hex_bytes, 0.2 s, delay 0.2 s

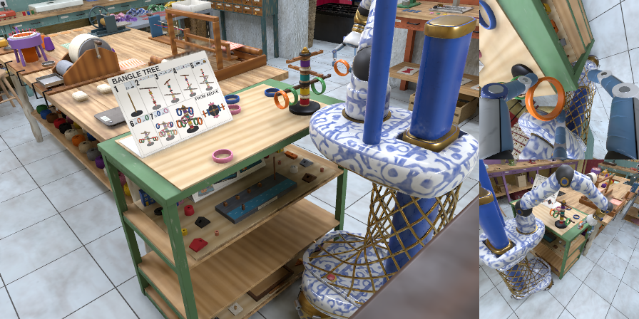R 418 577 1697, -37 90 -24, 90 27 -35, 87, tips 0 -46 146, 50 29 147, -41 28 147. Base. Camera 1560, -4 51 86, 100 7 0

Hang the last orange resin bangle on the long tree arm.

7D27EB8478007FE8187ED800800800800800800800800800800800800
